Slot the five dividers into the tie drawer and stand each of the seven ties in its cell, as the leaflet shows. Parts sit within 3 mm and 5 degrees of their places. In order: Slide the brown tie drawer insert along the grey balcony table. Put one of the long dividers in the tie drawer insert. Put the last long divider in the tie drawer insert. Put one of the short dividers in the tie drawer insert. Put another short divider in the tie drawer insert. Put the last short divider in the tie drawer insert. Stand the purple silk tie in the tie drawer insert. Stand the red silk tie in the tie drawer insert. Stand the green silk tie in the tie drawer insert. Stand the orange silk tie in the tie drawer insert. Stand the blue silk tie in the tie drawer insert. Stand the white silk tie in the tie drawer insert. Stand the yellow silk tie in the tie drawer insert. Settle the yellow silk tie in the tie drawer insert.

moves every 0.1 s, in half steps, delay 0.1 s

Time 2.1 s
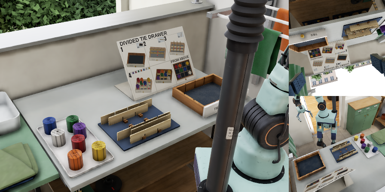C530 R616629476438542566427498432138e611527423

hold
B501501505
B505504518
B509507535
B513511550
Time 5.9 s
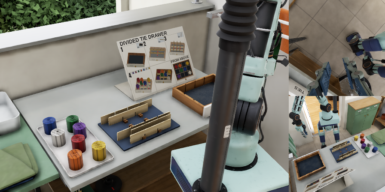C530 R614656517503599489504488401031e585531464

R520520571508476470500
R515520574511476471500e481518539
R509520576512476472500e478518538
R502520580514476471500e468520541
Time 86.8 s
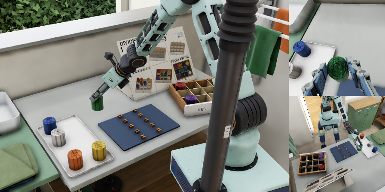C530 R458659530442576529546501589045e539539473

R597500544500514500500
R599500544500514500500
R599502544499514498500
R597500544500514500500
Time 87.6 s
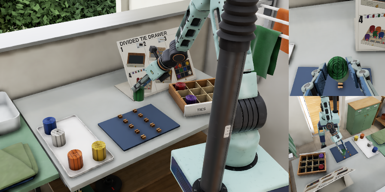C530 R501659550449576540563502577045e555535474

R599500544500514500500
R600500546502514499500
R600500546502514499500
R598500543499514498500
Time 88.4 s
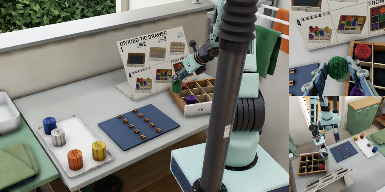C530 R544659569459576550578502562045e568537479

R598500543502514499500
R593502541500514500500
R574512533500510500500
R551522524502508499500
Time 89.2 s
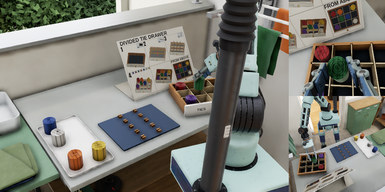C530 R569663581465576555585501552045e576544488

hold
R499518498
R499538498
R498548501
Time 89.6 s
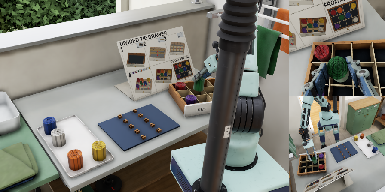C530 R569665581465576555585501552045e576544488

R500546500
R500542500
R500538500
R500528500
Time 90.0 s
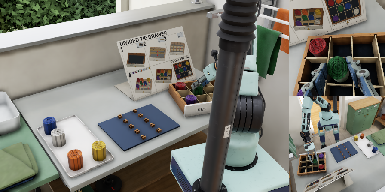C530 R569675581465576555585501552045e578550494

R502518499
R502508499
hold
hold
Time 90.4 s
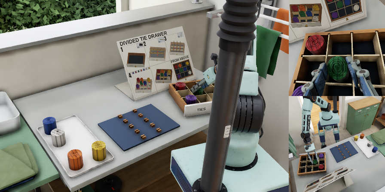C530 R569678581465576555585501552045e579552496

R500504500498498501523
hold
hold
hold
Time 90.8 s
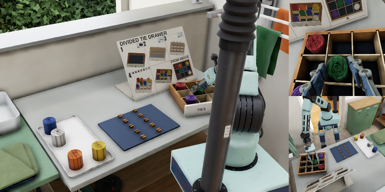C530 R569679581464576554585502553057e579553496

hold
hold
R499482498
R496452498
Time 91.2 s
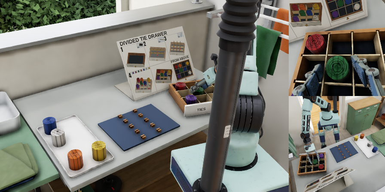C530 R569679581464576554585502553068e579553496

R478442482499496498500
R451460459499490498500
R431482440500484500500
R423496434500482500500
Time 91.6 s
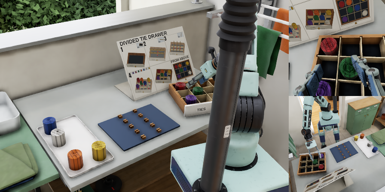C530 R562669575463576553582501557068e576545489

R419502431500482500500
R418502429500482500500
R418504429498480501500
R419504431498480501500
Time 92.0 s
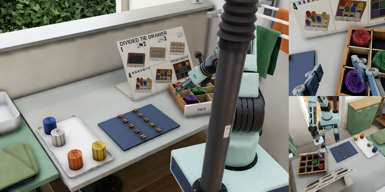C530 R544669559456576548574500567068e571540483

R419504431498482501500
R420502428500482500500
R420502428500480500500
R421504430498482501500
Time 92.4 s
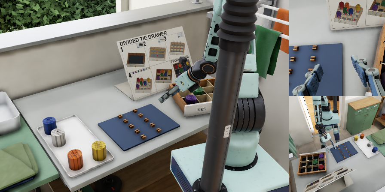C530 R527669544450576541564500577068e566537479

R419504431498482501500
R419502431500482500500
R419502431500482500500
R419504427498480501500
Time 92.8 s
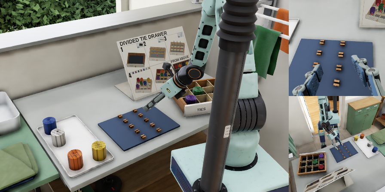C530 R510670528445577534553500585068e560535475

R419502427498480501500
R421502427500482500500
R419502424500482500500
R425502425500482500500
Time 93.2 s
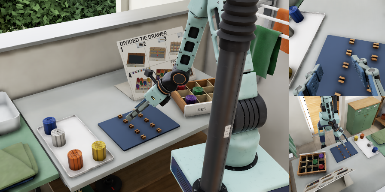C530 R492670512441577526541500591068e552534471

R424502424498480501500
R424502424498480501500
R426502423500482500500
R426502420500482500500
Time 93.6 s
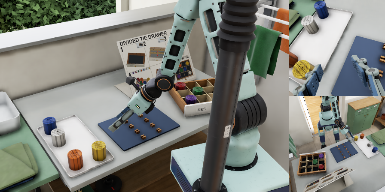C530 R476671496438577517528501596068e544534468

R426502420500482500500e458506476
R426502420498482501500e457506474
R428502419500480500500
R429502421500480500500
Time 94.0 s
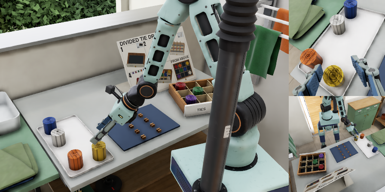C530 R460671478437577509515501599068e535535462

R436502428498484501500
R449500444498488501500
R467500463500490500500
R485500481
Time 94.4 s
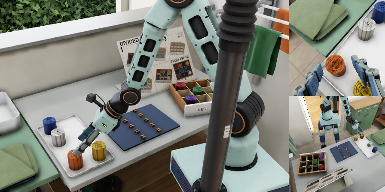C530 R448671464437577501503501600068e528537458

hold
R501500502
hold
hold
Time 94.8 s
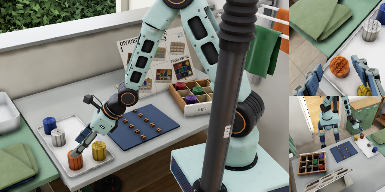C530 R447672463436577501502501600068e526537457

R491514501
R483528503
R485536502
R494532501
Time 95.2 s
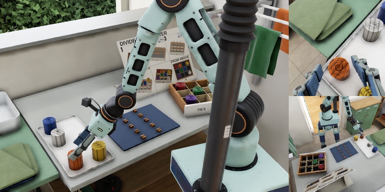C530 R444676463436577500502501600068e523540459

R500520500
hold
hold
hold
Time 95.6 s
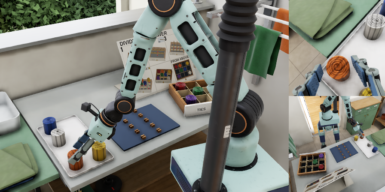C530 R444679463436577500502501600068e519543460

R500500500500500500475
hold
hold
hold
hold
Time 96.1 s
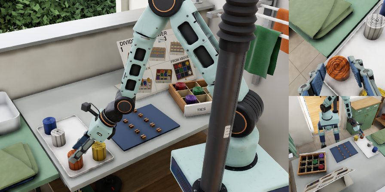C530 R444679463436577501502501600050e519543460

hold
R500494500
R500468500
R501436502500500500496
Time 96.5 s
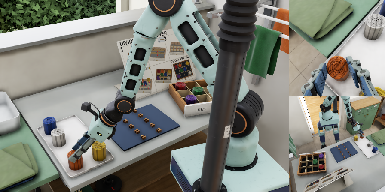C530 R444679463436577500502501600046e519543459

R506418506
R513418515500504500500
R533444541500516500500
R555472563498530501500
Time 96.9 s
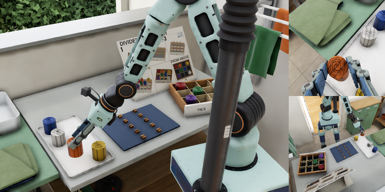C530 R446663465437577502503501600045e534533456

R567492577498536501500
R574498584500538500500
R574500584500538500500
R572500585500538500500
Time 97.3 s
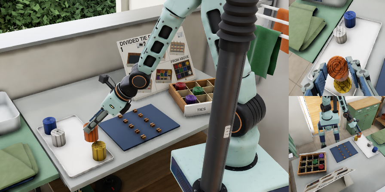C530 R459660481439577517528502596045e542529453

R573500587502538499500
R575500586501538497500
R576498583499538498500
R577500585500538500500
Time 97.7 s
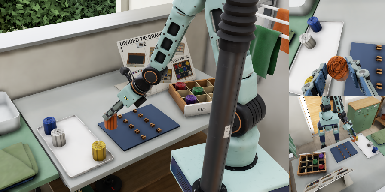C530 R475660499446577533554502584045e546528452

R577500585502538499500
R577500585501538497500
R574498584502538499500
R577500585502540499500
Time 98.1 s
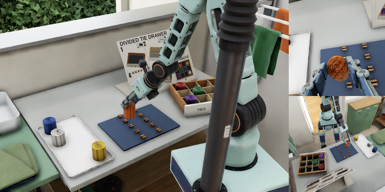C530 R492660518458578546575502566045e547528453

R576500583500538500500
R576498583500538500500
R578498587502538499500
R576500583501538497500
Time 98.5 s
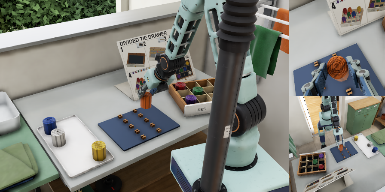C530 R508659537473578556591502541045e546529457

R576500583501538497500
R575498582502538499500
R575498582502538499500
R577498585502538499500
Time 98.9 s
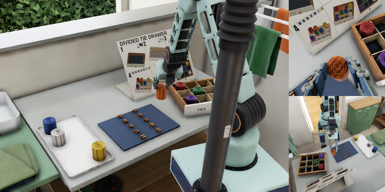C530 R525660555490578562599502514045e541533462

R576500583500538500500
R575500582500538500500
R575498582502536499500
R572498581502536499500
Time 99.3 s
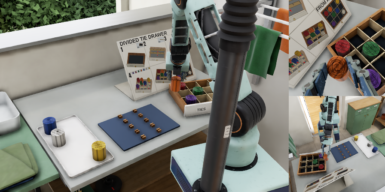C530 R542660573508579561599502484045e532541471

R574498580502536499500
R571500579501536497500
R556514562501528497500
R536524542502518499500
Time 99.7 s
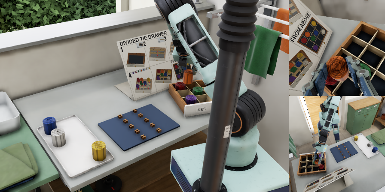C530 R558660591525579556591501458045e522555482

R518518520502510499500
R507506505
hold
hold
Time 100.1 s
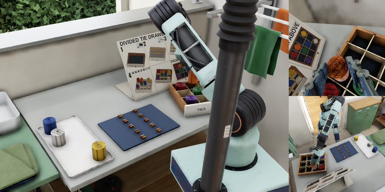C530 R563663597531579554587500450045e520563487

R502520499502500499500
R503538498503500498500
R504546500
R500546500502500499500
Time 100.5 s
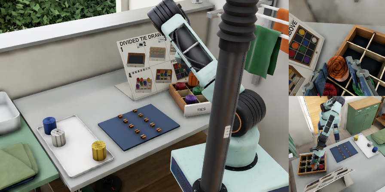C530 R564667597531578555587500450045e519565488

R499546498
R500540500
R500530500
R500518500
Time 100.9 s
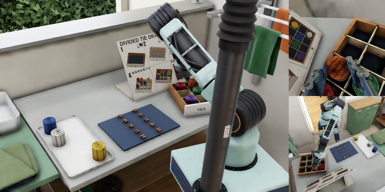C530 R564677596532577555587500450045e519570492

R499508498
R500502500
hold
hold
R500502500500500500523
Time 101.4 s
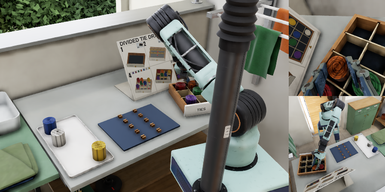C530 R564679597532577555587501450045e519571493

hold
hold
hold
hold
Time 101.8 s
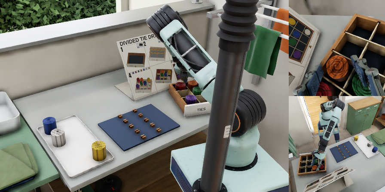C530 R564679596532577555587501450068e519571493

hold
R497482499
R494452497
R473442485500494500500
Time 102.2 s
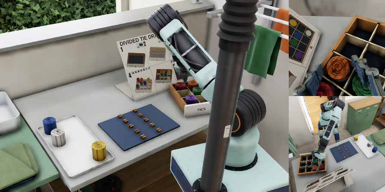C530 R563677596532577556587501450068e519570492

R445460469500480500500
R418482457500470500500
R410496452500468500500
R401502448500466500500
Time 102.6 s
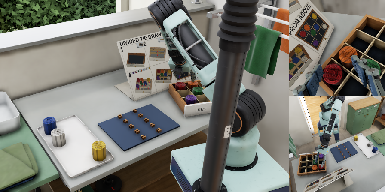C530 R550669589522577560594501465068e520559484

R401504448500466500500
R401502448498466501500
R404502449498466501500
R404502449501466502500
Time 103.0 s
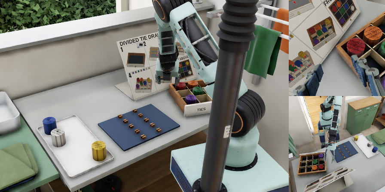C530 R529669578506577564599501490068e522550476

R400504447501466502500
R401504448498466501500
R401504448498466501500
R401502448501466502500
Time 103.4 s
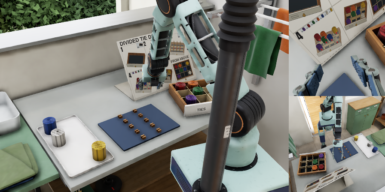C530 R507670566489576564599501516068e525546472

R401502444501464502500
R402502446498464501500
R401502448498466501500
R401504448500466500500
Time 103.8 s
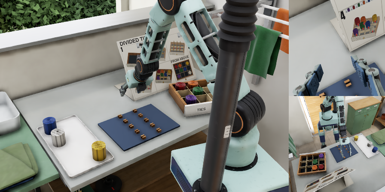C530 R486670554473576559591501541068e526544470

R403502447501466502500
R400502447499464503500
R402502446498464501500
R403502447500466500500
